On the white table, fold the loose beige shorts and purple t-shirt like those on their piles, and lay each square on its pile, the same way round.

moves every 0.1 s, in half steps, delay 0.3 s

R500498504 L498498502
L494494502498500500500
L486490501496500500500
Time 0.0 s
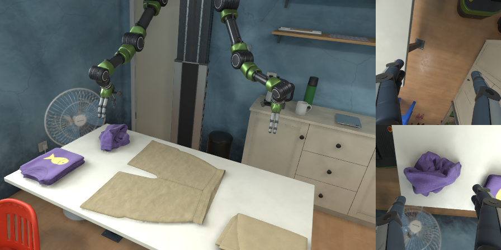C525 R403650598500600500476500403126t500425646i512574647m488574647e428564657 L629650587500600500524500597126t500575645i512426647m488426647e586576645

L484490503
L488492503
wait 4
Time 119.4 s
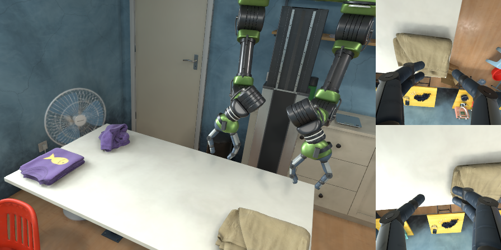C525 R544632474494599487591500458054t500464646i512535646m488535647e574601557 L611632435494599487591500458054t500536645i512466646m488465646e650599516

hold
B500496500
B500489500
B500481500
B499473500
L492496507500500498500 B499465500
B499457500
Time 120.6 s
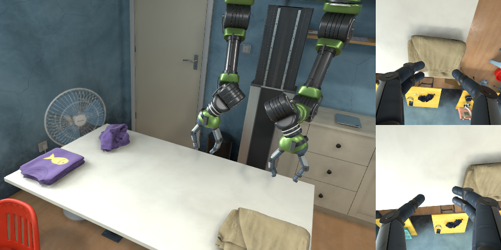C525 R523632485494599487591500458054t500464646i512535646m488535647e550601568 L591632446494599487591500458054t500536645i512466646m488465646e627599527

B498431500
L498498504 B498429500
B498428501
B498428501
B499429500
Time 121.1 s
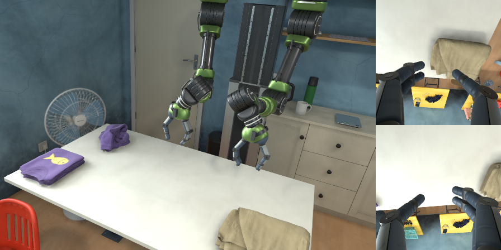C525 R496632498494599487591500458054t500464646i512535646m488535647e526601580 L564632459494599487591500458054t500536645i512466646m488465646e602599540

B499431500
B499435500
B498439500
B498443500
B499448500
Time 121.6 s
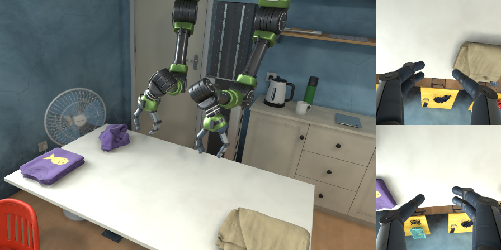C525 R460632516495599487591500458054t500464646i512535646m488535647e487601599 L527632477495599487591500458054t500536645i512466646m488465646e563599559

B499455500
B499462500
B499469500
B500477500
B500485500
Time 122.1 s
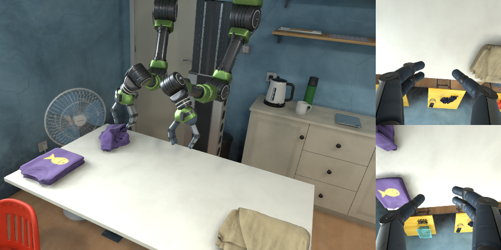C525 R435632528495599487591499458054t500464646i512535646m488535647e464601611 L503632489495599487591499458054t500536645i512466646m488465646e540599570

B500493500
hold
hold
R498502506t500493500i500507501m500506500 L506498502500502502500t500507500i500493500m500493500
R491508515500498500500t500485500i500515501m500515500 L506498502500506502500t500515500i500484500m500485500
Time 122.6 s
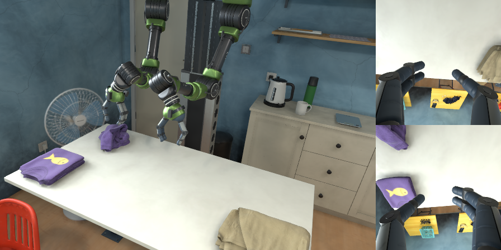C525 R427632532495599487591499458054t500464646i512535646m488535647e457601614 L495632493495599487591499458054t500536645i512466646m488465646e534599573

R482514523502496500500i500514500 L508498501502510502500t500518500i500481500m500482500
R476520532 L512496499502514502500
R473526538502494500500 L518496499504516504500t500507500m500493500
R469534544502494500500 L524496496504520506500
R466540551504492500500 L530496496505524508500
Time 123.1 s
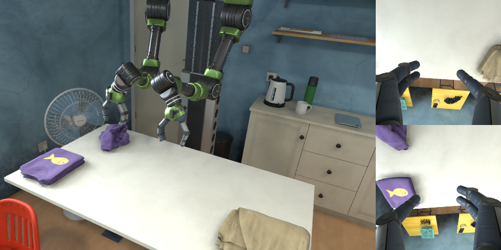C525 R427633533495599487591500459077t500452646i512546647m488546647e457602616 L496632492493599488590501456079t500548646i512453647m488453646e535600574

R460546557504490500500 L534496496507528510500
R458548559504490500500 L536496495507530510500
R458550561504488500500 L538494495507532510500
R462550559504490500500 L540494495507532508500
R464552557504490500500 L542494495507532508500
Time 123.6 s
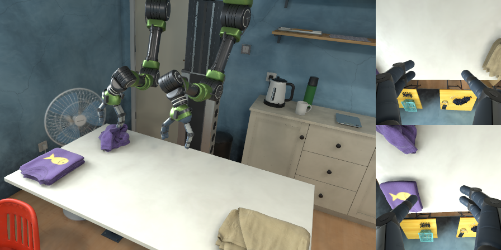C525 R419641543496599490593500464083t500449646i512550647m488549647e456606626 L501631491487599493581507442092t500555646i512446646m488446646e540602575

R468552552504490500500 L542494497507532508500
R470552550504490500500 L544494497507532510500
R473552548504490500500 L544492497507532510500
R475552546504490500500 L544492497507532510500
R479552544504490500500 L546494497505532512500
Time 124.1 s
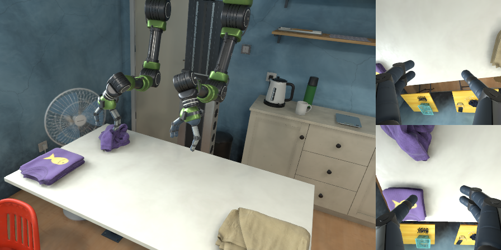C525 R412652554497600492596501471083t500449646i512550647m488549647e456609636 L509631490481598502565514426092t500555646i512446646m488446646e545603575

R481552541504490500500 L548494497501532514500
R485552539504492500500 L552492498499534518500
R485552539504494500500 L556492500495536520500
R489554539504494500500 L560490504496536522500
R489554537504496498500 L562490504494536525500
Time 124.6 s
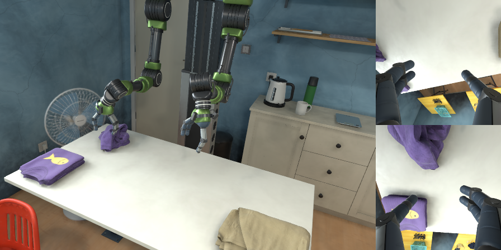C525 R407663563498600495597501478083t500449646i512550647m488549647e457611643 L518629489475596511545522414092t500555646i512446646m488446646e551604575

R490554533504496498500 L558490504496536524500
R492554529504496498500 L554490504496536524500
R496556522504496500500 L548492505496534522500
R497556516 L542494503496530522500
R501558514502498500500 L534494504495524520500
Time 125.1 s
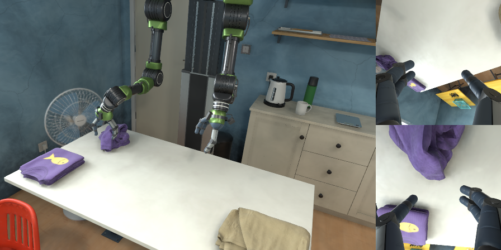C525 R405674570500600498598500481083t500449646i512550647m488549647e458611647 L529628490463591516518524405092t500555646i512446646m488446646e559605577

R501558512 L530494502495520518500
R501556510 L526494502495516516500
R501552508 L520494503497514514500
R500544506 L514494503497512512500
R500536504 L510496503497510510500
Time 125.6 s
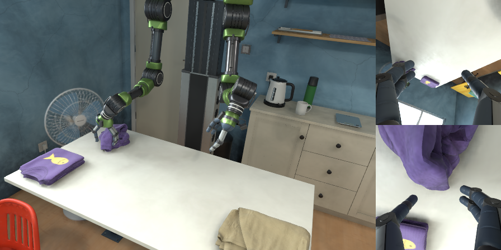C525 R404686573500600500599500483083t500449646i512550647m488549647e458611646 L537627490454586522496522403092t500555646i512446646m488446646e563605576

R500528502 L508496501499508508500
R500522502 L506498502498506506500
hold
hold
hold
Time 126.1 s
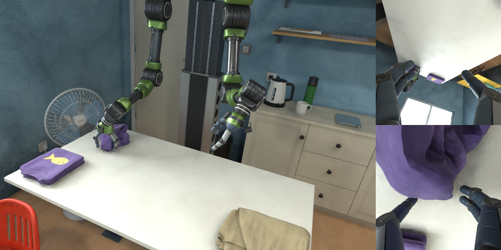C525 R404694574500600500599500483083t500449646i512550647m488549647e457611645 L539626490449582524487520403092t500555646i512446646m488446646e565605575

hold
hold
hold
L498498504
R498500504
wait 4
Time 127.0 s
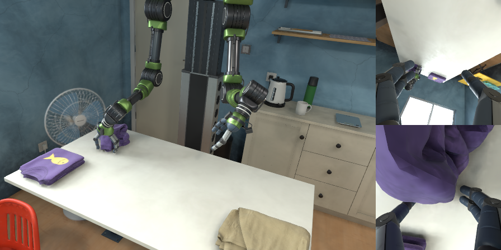C525 R404695574500600500599500483083t500449646i512550647m488549647e457611645 L540626490448582524486520403092t500555646i512446646m488446646e565605575

Rt500504500i500495500m500496500
hold
Rt500504500i500495500m500496500
Rt500504500i500495500m500496500
Rt500504500i500495500m500496500
Rt500504500i500495500m500495500
Rt500504500i500495500m500495500
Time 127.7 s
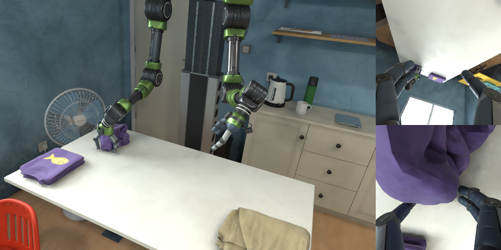C525 R404695574500600500599500483075t500453646i512545647m488546647e457611645 L540626490448582524486520403092t500555646i512446646m488446646e565605575

Rt500505500i500495500m500495500
Rt500505500i500495500m500495500
Rt500505500i500495500m500495500
Rt500505500i500495500m500495500
Rt500505500i500495500m500495500
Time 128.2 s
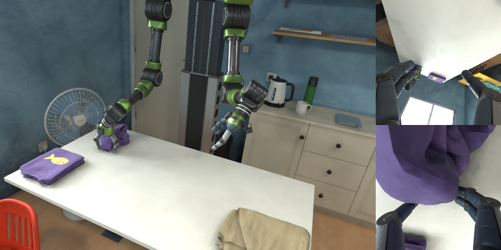C525 R404695574500600500599500483062t500460646i512538647m488539647e457611645 L540626490448582524486520403092t500555646i512446646m488446646e565605575

Rt500505500i500495500m500495500
Rt500506500i500495500m500494500
Rt500506500i500495500m500494500
Rt500506500i500495500m500494500
Rt500506500i500495500m500494500
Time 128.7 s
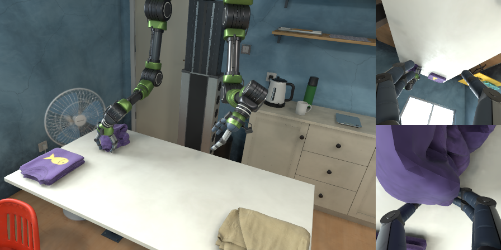C525 R404695574500600500599500483048t500467646i512531647m488532647e457611645 L540626490448582524486520403092t500555646i512446646m488446646e565605575

Rt500506500i500495500m500494500
Rt500506500i500495500m500494500
Rt500506500i500495500m500494500
Rt500506500i500495500m500494500
Rt500506500i500495500m500494500
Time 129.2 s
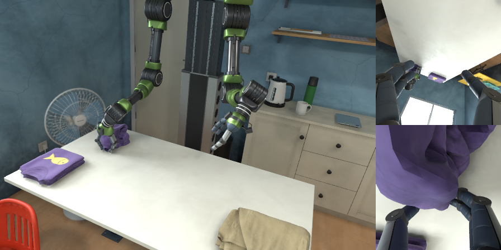C525 R404695574500600500599500483031t500476646i512524647m488523647e457611645 L540626490448582524486520403092t500555646i512446646m488446646e565605575

Rt500506500i500495500m500494500
Rt500506500i500495500m500494500
Rt500506500i500495500m500494500
Rt500506500i500495500m500494500
Rt500506500i500494500m500494500
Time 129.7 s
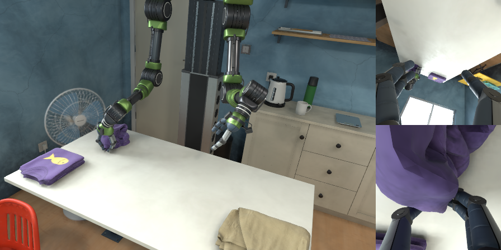C525 R404695574500600500599500483016t500484646i512518647m488516647e457611645 L540626490448582524486520403092t500555646i512446646m488446646e565605575

Rt500507499i500494499m500493499
Rt500507499i500494499m500493499
Rt500507499i500494500m500493499
Rt500502499m500493499
Ri500493499
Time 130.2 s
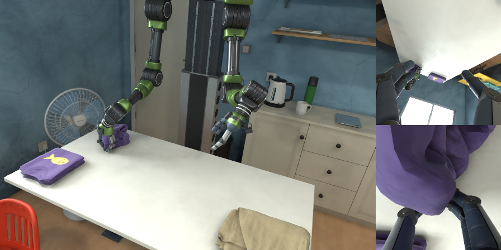C525 R404695574500600500599500483000t500492646i512511647m488507647e457611645 L540626490448582524486520403092t500555646i512446646m488446646e565605575

Ri500492498m500497498
Ri500492498
Rt500509496i500494497m500493497
Rt500519490i500487493m500485493
Rt500527484i500480489m500478489
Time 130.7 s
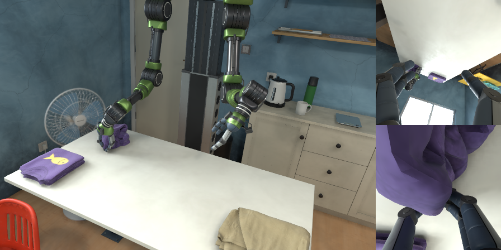C525 R404695574500600500599500483000t500491647i512507647m488505647e457611645 L540626490448582524486520403092t500555646i512446646m488446646e565605575

Rt500529482i500479488m500477487
Rt500528483
Rm500478488
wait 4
R500494502 L500494502
R500482502e500482498 L500482502e500482498
R500464502e500464498 L500462502e500464498
R500444500e500448498 L500444504e500448496
R500432502e500444500 L500432504e500442494
R500434502e500444500 L500434504e500442496
R500440502e500444498 L500438502e500442496
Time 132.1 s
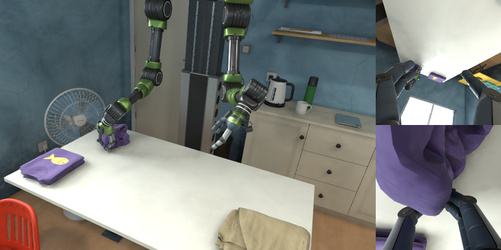C525 R404692574500600500599500483000t500493646i512506647m488503647e457607645 L540622490448582524486520403092t500555646i512446646m488446646e565601575

R500448502e498444496 L500448502e500444498
R500460502e497446492 L498460502e500448502
hold
hold
hold
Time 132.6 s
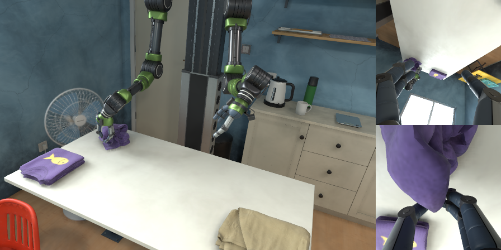C525 R404680574500600500599500483000t500493646i512506647m488503647e457595645 L540610490448582524486520403092t500555646i512446646m488446646e565590575

hold
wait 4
R500498502
R502490500
R506480498498498502500
R510464495496498502500
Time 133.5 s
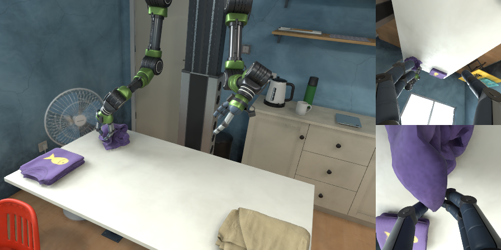C525 R404678574500600500599500483000t500493646i512506647m488503647e457593645 L539608490448582524486520403092t500555646i512446646m488446646e565588575

R514452493494496502500
R517438491492496503500
R521424488492494505500
R525410484490494505500
R529398480490492505500
